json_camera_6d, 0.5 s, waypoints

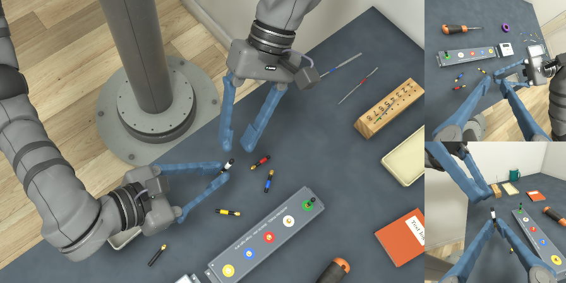R 9 57 712, 80 -25 55, 48 82 -33, 5. L 41 -1 666, -25 84 49, -91 -2 -42, 24. Camera 821, 0 -37 -93
{"right": {"position": [0.009, 0.057, 0.712], "rotation": [0.368, -0.524, -0.768, 0.477, 0.815, -0.328], "gripper": 0.005}, "left": {"position": [0.041, -0.001, 0.666], "rotation": [0.340, 0.549, -0.764, -0.907, -0.022, -0.420], "gripper": 0.024}}

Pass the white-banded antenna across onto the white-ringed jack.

{"right": {"position": [0.009, 0.057, 0.712], "rotation": [0.368, -0.524, -0.768, 0.477, 0.816, -0.327], "gripper": 0.006}, "left": {"position": [0.031, 0.036, 0.689], "rotation": [0.340, 0.550, -0.763, -0.907, -0.022, -0.420], "gripper": 0.024}}
